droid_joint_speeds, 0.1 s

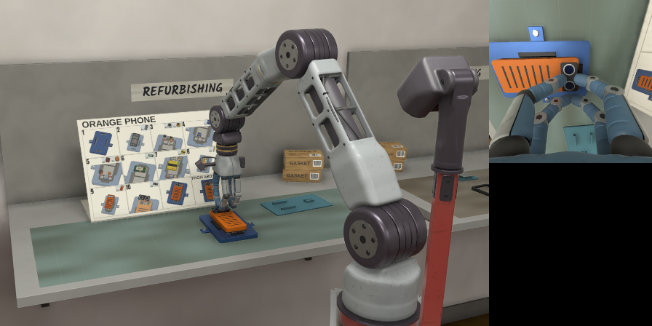R joints 47 33 96 0 51 12, 714 -428 51, 0 -1 -100, 51 -86 1, 10, tips 18 -13 146, 18 13 146, -18 6 146, -18 -5 146. Torso joints 293. Base. Camera 437 1169 661, 14 -95 -29, -99 -14 1

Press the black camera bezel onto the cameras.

[-0.01, 0.02, -0.01, 0.00, -0.01, 0.01, 1.00, 0.000, 0.000, 0.000, 0.000, 0.000, 0.000, 0.000, 0.000, 0.000, 0.000, 0.000, 0.000, 0.000, 0.000, 0.000, 0.00]
